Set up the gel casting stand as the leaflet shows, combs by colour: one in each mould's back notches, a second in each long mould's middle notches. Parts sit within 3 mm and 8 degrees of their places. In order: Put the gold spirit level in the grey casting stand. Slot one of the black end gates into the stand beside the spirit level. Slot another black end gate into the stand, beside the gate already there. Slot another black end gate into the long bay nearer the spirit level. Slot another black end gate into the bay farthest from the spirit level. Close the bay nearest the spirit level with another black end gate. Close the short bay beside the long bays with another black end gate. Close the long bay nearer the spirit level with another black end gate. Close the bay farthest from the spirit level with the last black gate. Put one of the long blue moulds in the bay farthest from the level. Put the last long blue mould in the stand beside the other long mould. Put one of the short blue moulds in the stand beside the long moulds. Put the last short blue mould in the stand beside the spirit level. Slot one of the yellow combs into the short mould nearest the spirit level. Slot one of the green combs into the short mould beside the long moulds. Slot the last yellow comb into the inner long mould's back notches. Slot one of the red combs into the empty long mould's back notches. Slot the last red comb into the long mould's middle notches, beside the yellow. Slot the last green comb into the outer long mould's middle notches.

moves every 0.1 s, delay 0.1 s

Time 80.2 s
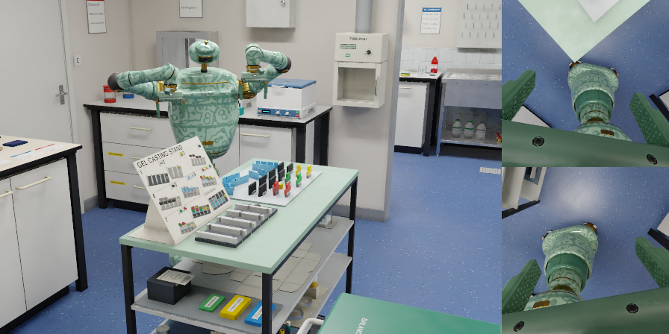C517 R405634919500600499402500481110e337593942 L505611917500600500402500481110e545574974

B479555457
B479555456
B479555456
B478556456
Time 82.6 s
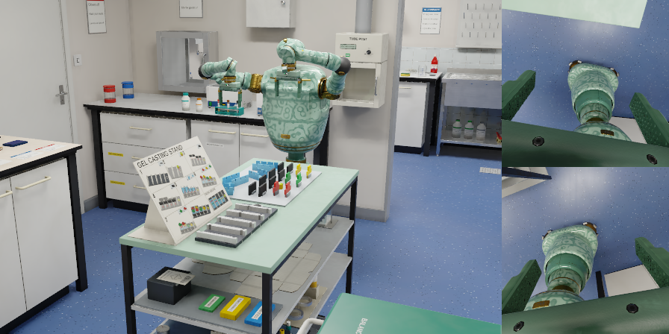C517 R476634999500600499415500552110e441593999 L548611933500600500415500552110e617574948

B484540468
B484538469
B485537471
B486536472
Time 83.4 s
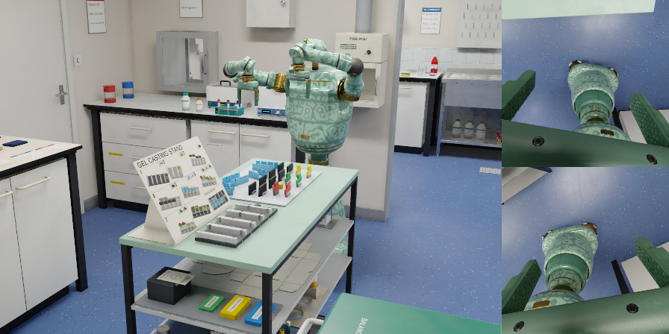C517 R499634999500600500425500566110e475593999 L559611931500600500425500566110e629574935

B489526479
B490525481
B491523482
B491520483
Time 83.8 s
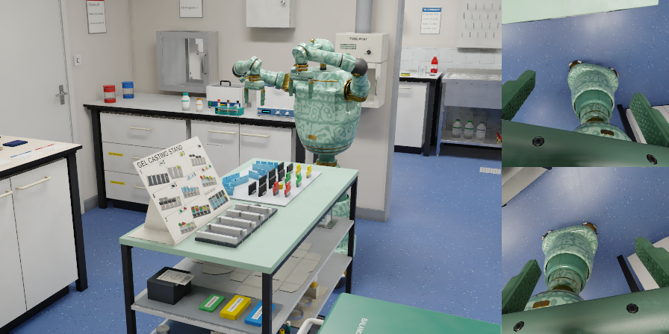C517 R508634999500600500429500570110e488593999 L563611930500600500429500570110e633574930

B492518485
B493517487
B494515489
B495513490
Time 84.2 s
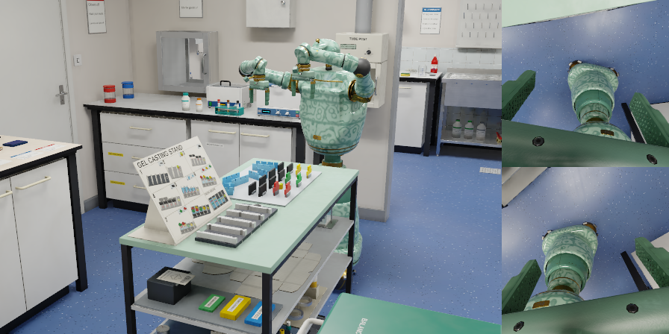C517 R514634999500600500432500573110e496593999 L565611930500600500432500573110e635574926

B496511491
B496508493
B497506495
B498504497
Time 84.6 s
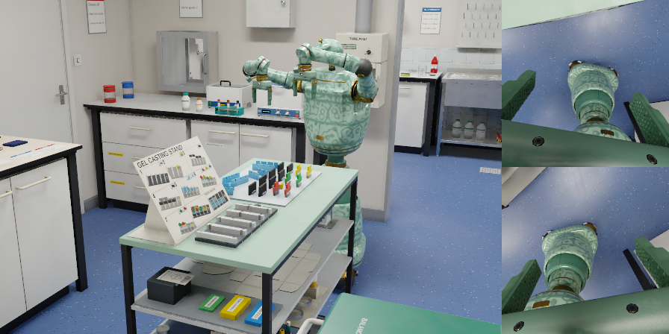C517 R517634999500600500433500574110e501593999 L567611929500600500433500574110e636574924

hold
B500501499
B499503498
B498504496
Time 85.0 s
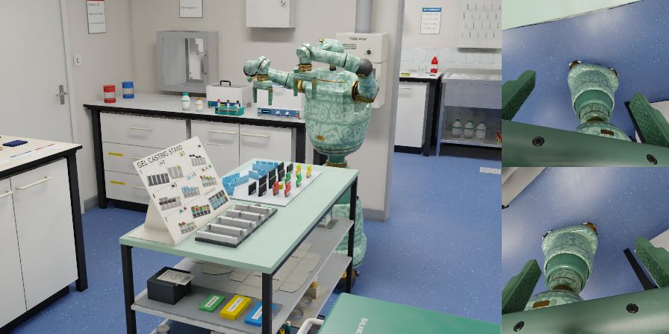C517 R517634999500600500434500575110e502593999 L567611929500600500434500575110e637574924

B498506495
B497508494
B496510492
B495512490
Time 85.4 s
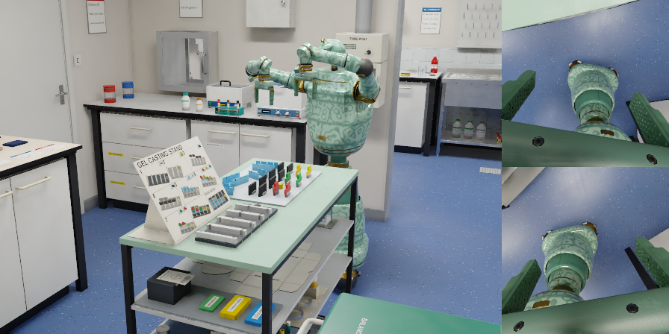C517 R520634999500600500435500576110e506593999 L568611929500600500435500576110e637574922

B494515488
B494517486
B493519484
B492520483
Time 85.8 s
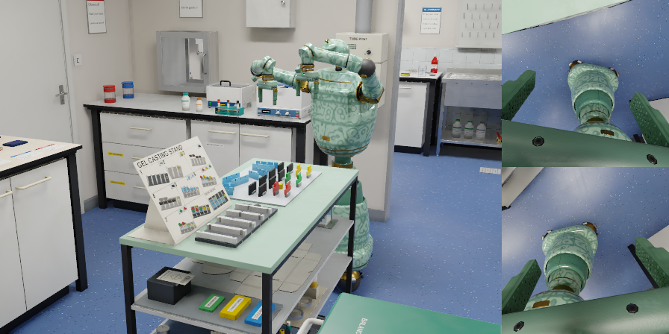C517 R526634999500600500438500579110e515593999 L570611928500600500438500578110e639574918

B491522482
B490524480
B490527478
B489529477
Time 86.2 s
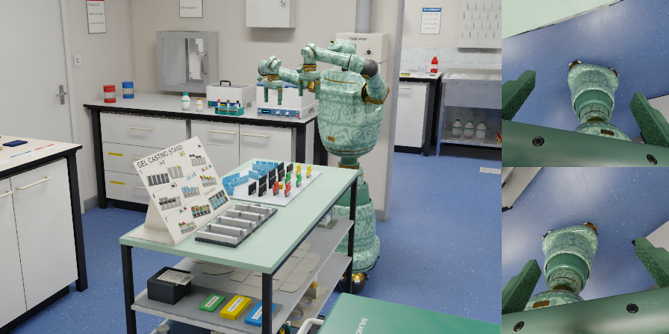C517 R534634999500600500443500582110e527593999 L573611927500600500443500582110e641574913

B488530476
B488531474
B488534472
B487536471
